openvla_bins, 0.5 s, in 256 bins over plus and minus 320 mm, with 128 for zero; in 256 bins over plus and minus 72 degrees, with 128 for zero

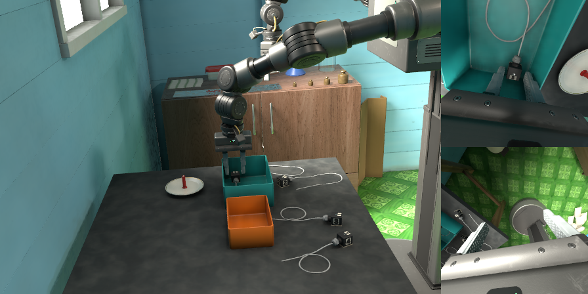R 193 -268 1746, 8 92 38, 48 -37 80, 110. L 45 71 1503, 7 92 38, -100 7 1, 39. Base. Camera 685, -8 -92 -38

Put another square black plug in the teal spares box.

128 128 128 128 128 128 255 140 102 113 130 156 140 115 128 128 128
